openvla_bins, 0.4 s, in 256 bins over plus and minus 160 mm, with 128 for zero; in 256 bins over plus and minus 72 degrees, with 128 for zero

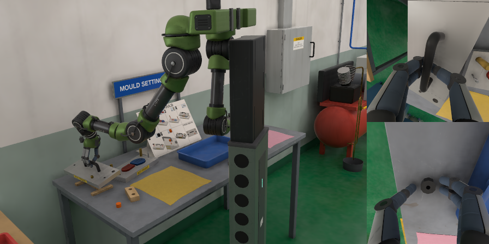R 380 194 2052, 5 95 30, -82 -13 56, 46, tips 0 -32 145, 12 31 146, -12 31 146. L -469 214 1755, -10 99 9, 58 -1 81, 0, tips 0 3 143, 12 -1 144, -12 -2 144. Base. Camera 833, -5 -95 -30

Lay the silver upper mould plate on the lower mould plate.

128 128 128 128 128 128 93 128 128 128 128 128 128 128 128 128 114 119 86 126 89 116 0 128 128 128 128 128 128 128 128 128 128 128 128
